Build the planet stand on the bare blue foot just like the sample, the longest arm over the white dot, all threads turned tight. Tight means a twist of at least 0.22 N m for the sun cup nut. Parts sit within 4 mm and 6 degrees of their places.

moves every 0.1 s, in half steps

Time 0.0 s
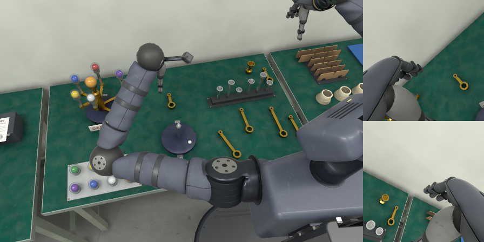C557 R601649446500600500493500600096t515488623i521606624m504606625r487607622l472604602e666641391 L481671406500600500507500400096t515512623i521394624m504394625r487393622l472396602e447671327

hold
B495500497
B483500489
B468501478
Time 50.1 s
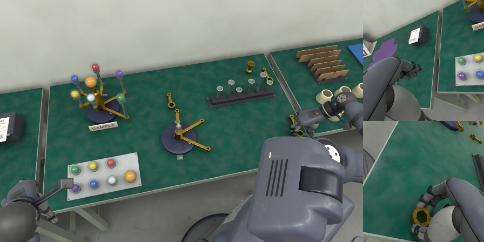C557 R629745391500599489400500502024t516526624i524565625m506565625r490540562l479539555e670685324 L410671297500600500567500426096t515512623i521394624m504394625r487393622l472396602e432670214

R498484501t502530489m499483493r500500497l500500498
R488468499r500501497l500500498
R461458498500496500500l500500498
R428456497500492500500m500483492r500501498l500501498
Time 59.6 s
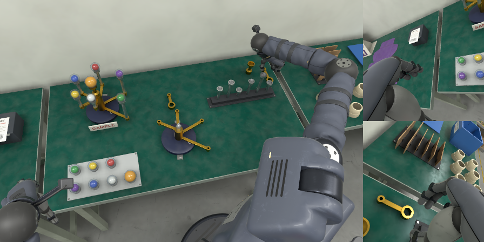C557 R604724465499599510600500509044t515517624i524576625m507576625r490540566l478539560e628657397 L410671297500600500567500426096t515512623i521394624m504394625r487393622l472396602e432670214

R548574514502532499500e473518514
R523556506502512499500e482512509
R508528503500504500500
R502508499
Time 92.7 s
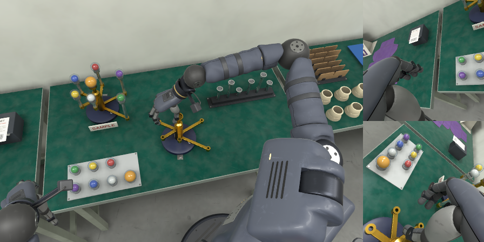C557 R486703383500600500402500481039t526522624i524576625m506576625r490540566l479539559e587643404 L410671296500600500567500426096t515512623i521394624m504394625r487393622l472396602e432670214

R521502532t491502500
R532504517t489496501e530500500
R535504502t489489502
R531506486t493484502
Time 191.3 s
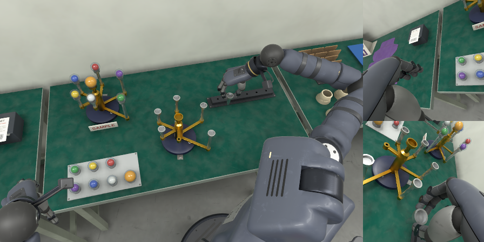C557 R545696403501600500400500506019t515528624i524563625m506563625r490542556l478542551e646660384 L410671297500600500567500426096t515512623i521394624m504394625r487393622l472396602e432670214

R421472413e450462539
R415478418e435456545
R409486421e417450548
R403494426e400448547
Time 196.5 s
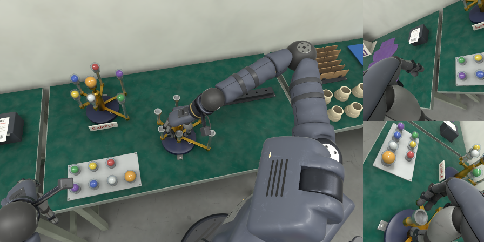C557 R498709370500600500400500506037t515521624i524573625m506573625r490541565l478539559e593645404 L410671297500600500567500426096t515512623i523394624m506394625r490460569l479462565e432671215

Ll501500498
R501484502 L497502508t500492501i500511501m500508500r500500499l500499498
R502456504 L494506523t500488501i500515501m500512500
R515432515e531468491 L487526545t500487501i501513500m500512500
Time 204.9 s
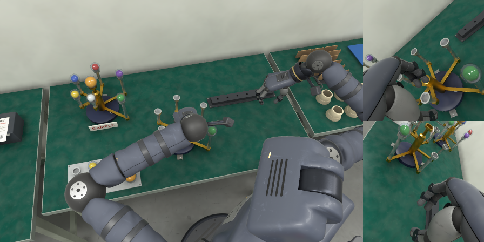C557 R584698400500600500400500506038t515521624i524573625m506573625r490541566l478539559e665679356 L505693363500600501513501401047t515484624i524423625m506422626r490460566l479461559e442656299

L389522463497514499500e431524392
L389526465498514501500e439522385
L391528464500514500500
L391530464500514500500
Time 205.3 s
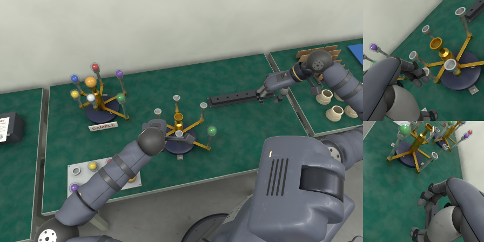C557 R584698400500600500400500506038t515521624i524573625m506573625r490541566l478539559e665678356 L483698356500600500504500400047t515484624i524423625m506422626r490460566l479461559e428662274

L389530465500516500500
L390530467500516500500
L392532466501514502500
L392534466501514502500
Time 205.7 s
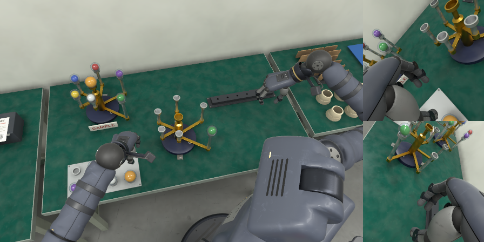C557 R584698400500600500400500506038t515521624i524573625m506573625r490541566l478539559e665678355 L456706348500600500491500400047t515484624i524423625m506422626r490460566l479461559e424668252

L392534466500514500500
L392536466500516500500
L392536466498516501500e504506455
L392538466498514501500e504506469
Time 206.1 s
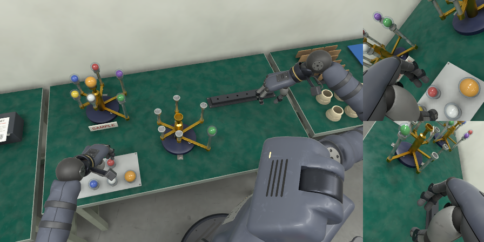C557 R584699400500600500400500506038t515521624i524573625m506573625r490541566l478539559e665678356 L432714340501600500480500402047t515484624i524423625m506422626r490460566l479461559e425670239

L392538466501514502500e504512478
L395542467501516502500e503514492
L396544468501514502500
L403544469500510500500
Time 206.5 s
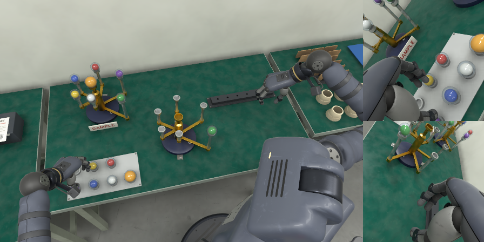C557 R584698400500600500400500506038t515521624i524573625m506573625r490541566l478539559e665679356 L411723334501600500471501404047t515484624i524423625m506422626r490460566l479461559e426674236

L429540476
L454532485499502503500
L478520493
hold
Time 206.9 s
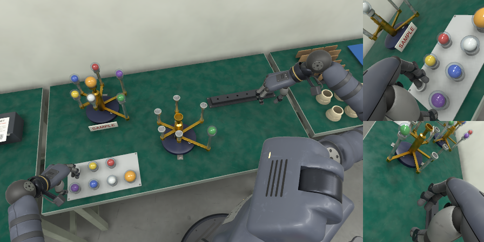C557 R584698400500600500400500506038t515521624i524573625m506573625r490541566l478539559e665679356 L399730330500600500468500405047t515484624i524423625m506422626r490460566l479461559e426677239

hold
hold
hold
L500524500
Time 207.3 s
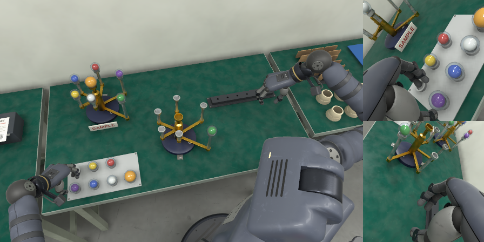C557 R584698400500600500400500506038t515521624i524573625m506573625r490541566l478539559e665679356 L400730330500600500469500405047t515484624i524423625m506422626r490460566l479461559e426677239

L500546500t500496500i500504500m500505500
L500552500t500495500i500505500
L500542500t500495500i500505500m500505500
L502524499t500496500i500505500m500506500
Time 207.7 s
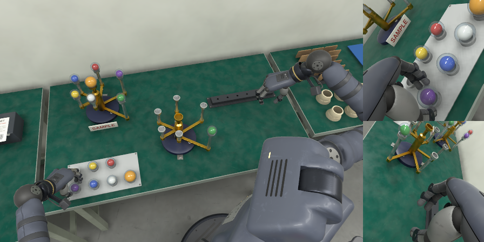C557 R584698400500600500400500506038t515521624i524573625m506573625r490541566l478539559e665679356 L400740330500600500469500405038t515480624i524428625m506427626r490460566l479461559e427681240

Lt500501500i500505500m500505500
L500500500i500501500m500502500
Lt501495499i499501499m500501499
Lt501489498i499503499m500503498r500500498l500499498
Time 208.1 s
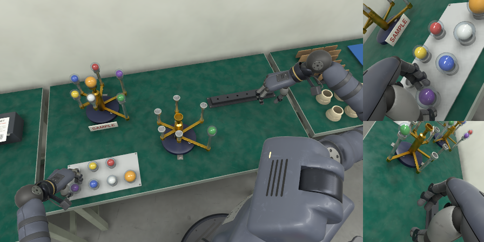C557 R584698400500600500400500506038t515521624i524573625m506573625r490541566l478539559e665679356 L400741330500600500469500405037t515481624i524429625m506429626r490460566l479461559e427681240

Lt501487498i499505499m500505498r500500497l501500497
Lr500500497l501500497
Li500506499r500500497l501500498
L501494502m500506499r500500497l500500498
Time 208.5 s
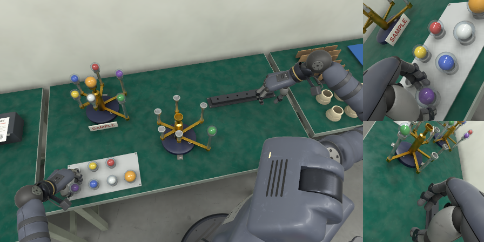C557 R584698400500600500400500506038t515521624i524573625m506573625r490541566l478539559e665679356 L400741330500600500469500405034t515479624i524429625m506429625r490460562l479461556e427681240

L504474503r500500497l500500498
L511448508e496474493
L535428520r500499497l500499498e494466497
L560418534
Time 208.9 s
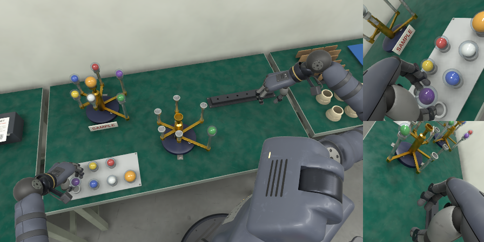C557 R584698400500600500400500506038t515521624i524573625m506573625r490541566l478539559e665678356 L405729333500600500469500405034t515479624i524430625m506430626r490460559l479460553e426677239

L578422545
L585428551m500505498r500499498l500499498
L588434553
L591440554e494474541
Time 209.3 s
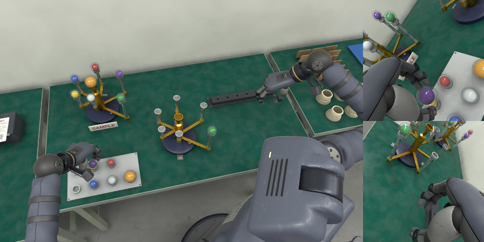C557 R584698400500600500400500506038t515521624i524573625m506573625r490541566l478539559e665678356 L424713344500600500469500405034t515479624i524430625m506430625r490459556l478459551e425672243

L594444555r499498499l500499500e496474545
L595448557e499478555
L597454558e502478564
L599458557e504476565
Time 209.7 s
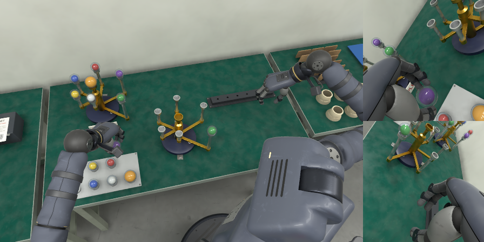C557 R584699400500600500400500506038t515521624i524573625m506573625r490541566l478539559e665678356 L445702357500600500469499405034t515479624i524430625m506430625r490457556l478458551e424666255

L599460557
L598462559502500499500
L601468560
L603472559
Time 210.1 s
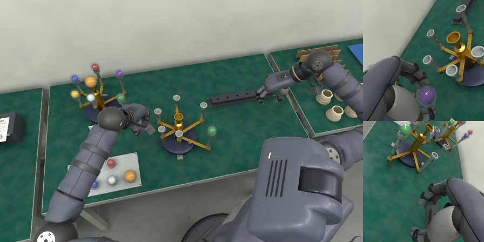C557 R584698400500600500400500506038t515521624i524573625m506573625r490541566l478539559e664679356 L468695370500600500468500405034t515479624i524430625m506430625r490457556l478458551e428662273

L603476559e535470585
L604480561e544470590
L604484561
L604490561
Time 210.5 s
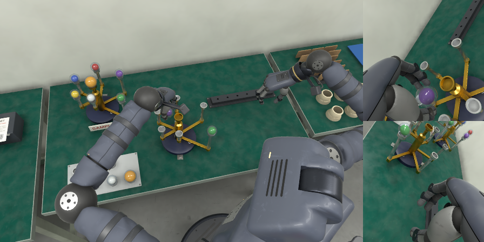C557 R584698400500600500400500506038t515521624i524573625m506573625r490541566l478539559e664679356 L488691382500600500469500405034t515479624i524430625m506430625r490457556l478458551e437656293

L604498561
L604504561
L601516560e577494575
L596526554e575486562
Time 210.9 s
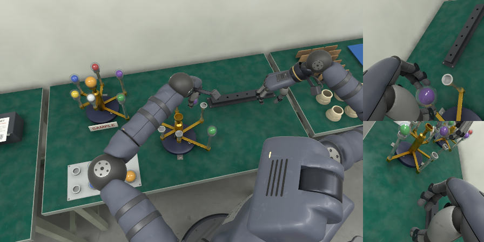C557 R584698400500600500400500506038t515521624i524573625m506573625r490541566l478539559e665679356 L514693398500600499468500405034t515479624i524430625m506430625r490457556l478458551e453655311

L572538539e559488544
L542546525e535504525
L517544511
L503534501t500492499i499504499m500504499
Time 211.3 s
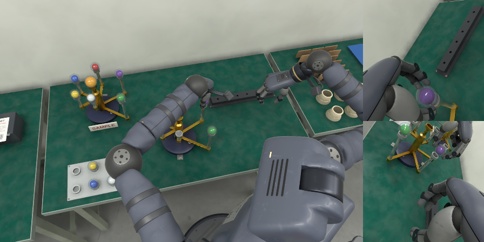C557 R584699400500600500400500506038t515521624i524573625m506573625r490541566l478539559e665678356 L523701402500600500468500405034t515479624i524430625m506430625r490457556l478458551e463655318

L497518499t500497500i500501500m500501500
Lt500501500i500499500m500499500
Lt500502500i500498500m500498500
Lt500503500i500497500m500497500
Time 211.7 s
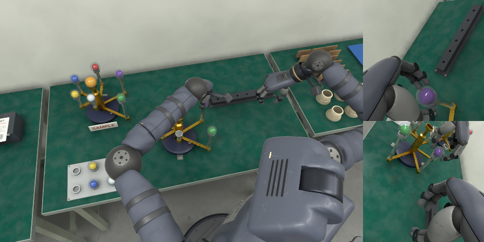C557 R584698400500600500400500506038t515521624i524573625m506573625r490541566l478539559e665678356 L523704402500600500469500405038t515481624i524428625m506428625r490457556l478458551e463656318

Lt500504500i500496500m500496500
Li500495500m500495500r500502504l501502503
Lr500501503l500501503
Lr500502506l500502505
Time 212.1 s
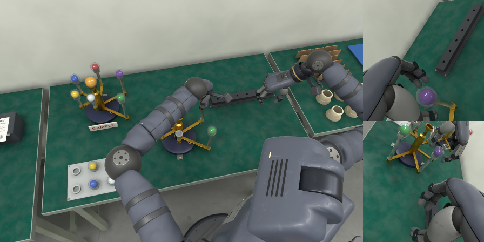C557 R584698400500600500400500506038t515521624i524573625m506573625r490541566l478539559e665678356 L522704402500600500469500405047t515484624i524423625m506423626r490458559l478459554e462656318

Lr500500504l500501503
Lr500500504
Lr500500502l501500502
Lr500500502
Lr500500502
Ll500500502
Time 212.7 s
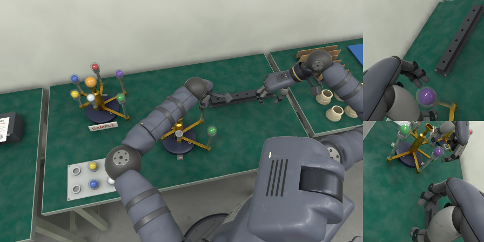C557 R584698400500600500400500506038t515521624i524573625m506573625r490541566l478539559e665678356 L522704402500600500469500405047t515485624i524423625m506423626r490459565l479461558e462656318

L500494500r500501501
L500472500r500501501
L497450499
L486446491
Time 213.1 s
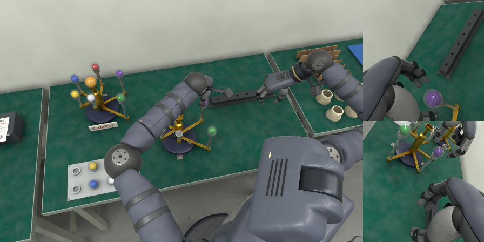C557 R584698400500600500400500506038t515521624i524573625m506573625r490541566l478539559e665678356 L522698402500600500469500405047t515485624i524423625m506423626r490460566l478461560e463654318

L468456483
L439472469e451484462
L410490456e430496444
L396506448e426508435
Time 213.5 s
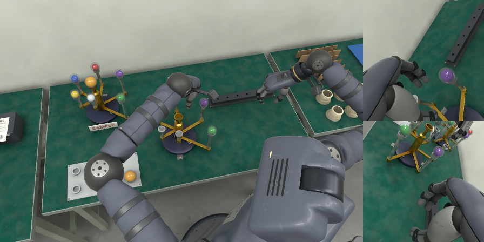C557 R584699400500600500400500506038t515521624i524573625m506573625r490541566l478539559e665678356 L507692395500600501469501405047t515485624i524423625m506423626r490460566l478461560e452651309

L396518446
L398524447
L399528449
L399532449
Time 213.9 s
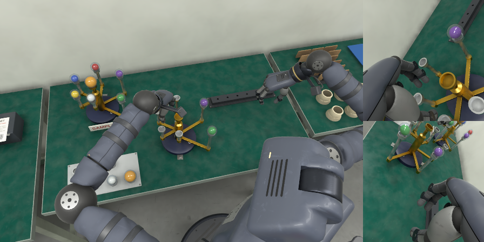C557 R584698400500600500400500506038t515521624i524573625m506573625r490541566l478539559e665679356 L484697383500600501469501405047t515485624i524423625m506423626r490460566l478461560e437656293

L399534449e456524424
Re500498500 L399536449e462520423
L399540449e469522426
L402542449
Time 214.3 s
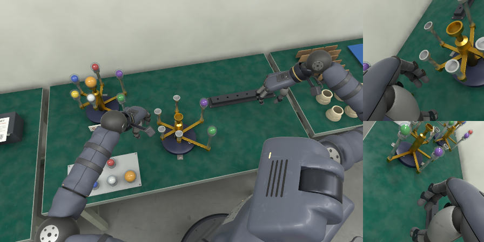C557 R584698400500600500400500506038t515521624i524573625m506573625r490541566l478539559e665679356 L461706371500600501469501405047t515485624i524423625m506423626r490460566l478461560e429662275

L403544451
L403548451
L405552452
L414560455
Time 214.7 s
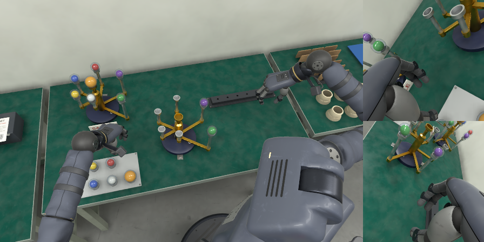C557 R584698400500600500400500506038t515521624i524573625m506573625r490541566l478539559e665678356 L440717361500600500469501405047t515485624i524423625m506422626r490460566l478461560e425669261

L423566461e498524461
L446560474
L471548488
L490528494
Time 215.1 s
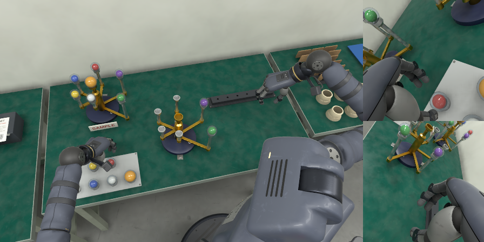C557 R584698400500600500400500506038t515521624i524573625m506573625r490541566l478539559e665678356 L430729356501600500468500405047t515485624i524423625m506423626r490460566l478461560e425674255

hold
hold
hold
hold
L501524502
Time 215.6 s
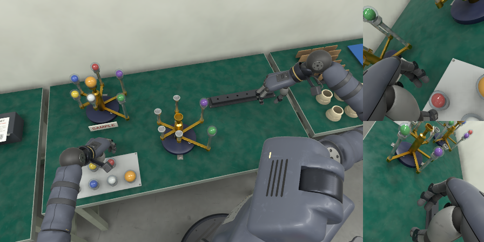C557 R584698400500600500400500506038t515521624i524573625m506573625r490541566l478539559e665678356 L430729355500600500469500405047t515485624i524423625m506423626r490460566l478461560e425675255

L501548502t500495500i500504500m500505500
L500554500i500505500
L500544500t500495500i500505500m500505500
L500524500t500495500i500505500m500505500
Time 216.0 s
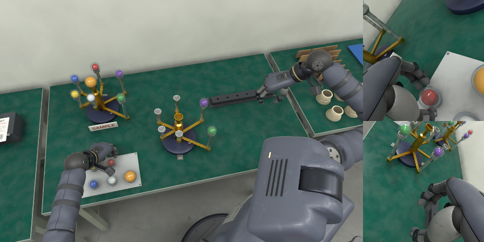C557 R584698400500600500400500506038t515521624i524573625m506573625r490541566l478539559e665678356 L430740356500600500469500405038t515481625i524427625m506427626r490460566l478461560e426680256

L500506500t500501500i500505500m500505500
Lt500501500i500505500m500506500
L500500500498500501500t500495499i499501500m500502499
Lt501488498i499501499m500502498r500500498l501500498
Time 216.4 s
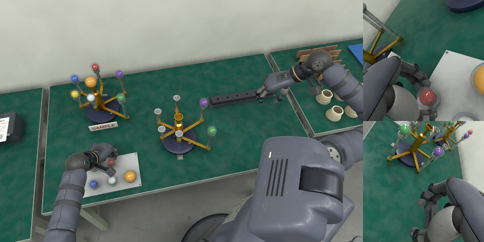C557 R584698400500600500400500506038t515521624i524573625m506573625r490541566l478539559e665678356 L430741356500600500469500405036t515482625i524431626m506431626r490460566l478461560e426680256

Lt501485497i499503499m500503498r500500497
Li499505499r500500497l501500497
L500500500t501488498i499506499m500506498r500500497
L501496502m500507498r500500497l501500498
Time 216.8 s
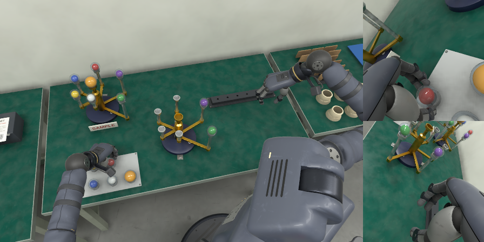C557 R584698400500600500400500506038t515521624i524573625m506573625r490541566l478539559e665678356 L430741355500600500469499405034t515478624i524429625m506429625r490460563l479461557e426680256

L504472503r500500497l501500498
L508442507e495470498
L525418523r500499497l500500498e495460512
L547406539e498458535
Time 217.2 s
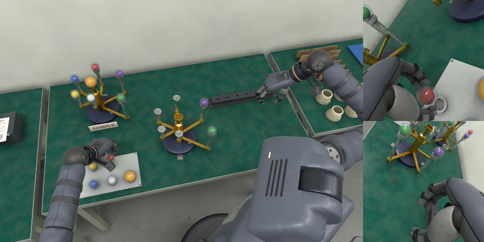C557 R584698400500600500400500506038t515521624i524573625m506573625r490541566l478539559e665678356 L431732357500600500469500405034t515479624i524430625m506430625r490460560l479460555e426675257

L560408550r500499497l500500498e502458546
L565418556e507464557
L572426562e513462568
L576432564m500506499r500499499l500499499
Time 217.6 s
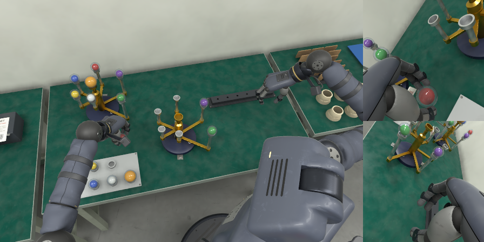C557 R584698400500600500400500506038t515521624i524573625m506573625r490541566l478539559e665678356 L447711370500600500468500405034t515479624i524430625m506430625r490459557l479460552e427666270

L580440567
L582446572
L585456573r499499499l500499499e540470581
L587464572e547470582
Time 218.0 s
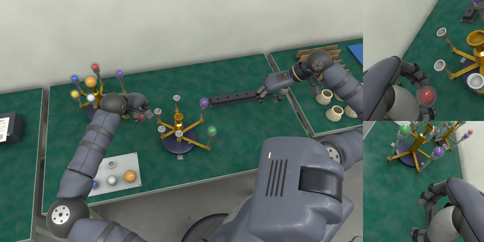C557 R584698400500600500400500506038t515521624i524573625m506573625r490541566l478539559e665678356 L465699386500600499468499405034t515479624i524430625m506430626r490458556l478459551e434659288

L588472574e555476580
L591482577e564484580
L591494577e572494582
L585508573e573500572
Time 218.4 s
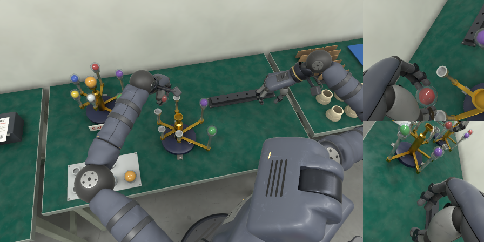C557 R584698400500600500400500506038t515521624i524573625m506573625r490541566l478539559e665678356 L485695403500600499468499405034t515479624i524430625m506430626r490458556l478459551e449655307

L564524555e560510555
L541532535e540518533
L517532516e518514513
Re497506504 L504530503t500491498i500504499m500505498r500499500
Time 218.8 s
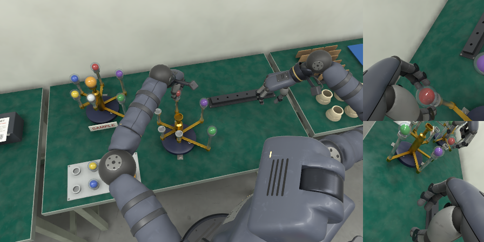C557 R584699400500600500400500506038t515521624i524573625m506573625r490541566l478539559e665679356 L496702412500600499468499405034t515479624i524430625m506430626r490458556l478459551e459658315

L497516499t500497500i500501500m500502500r500499500
Lt500501500i500499500m500499500r500501500
Lt500502500i500498500m500498500r500501500
Lt500503500i500496500m500496500
